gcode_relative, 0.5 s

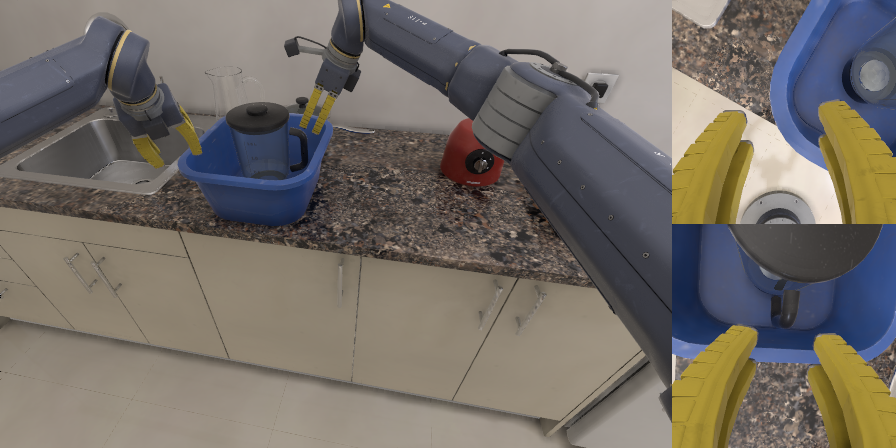R 857 -112 224, 30 33 -90, 91 -38 16, 44. L 814 185 195, 46 -3 -89, 23 -96 15, 57. Camera 125 -16 547, 74 -15 -65, -19 -98 1

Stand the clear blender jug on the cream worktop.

T1 G91 G1 X19.0 Y16.1 Z-64.0 A-3.4 B2.6 C-2.7 S43.6
T2 G91 G1 X26.4 Y-4.1 Z-50.7 A0.0 B0.0 C0.0 S56.3
